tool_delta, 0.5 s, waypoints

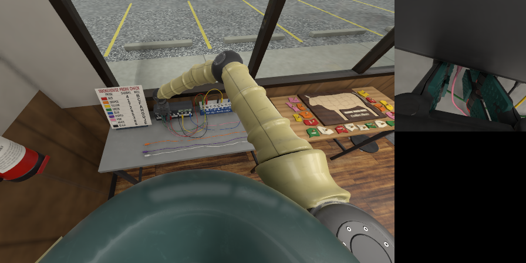R -238 780 660, 0 100 0, 99 0 16, 20. Base. Head -6 55. Camera 826, 0 82 57, 100 0 0

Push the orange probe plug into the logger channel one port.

R483495445500500484500 B500500500 E499500
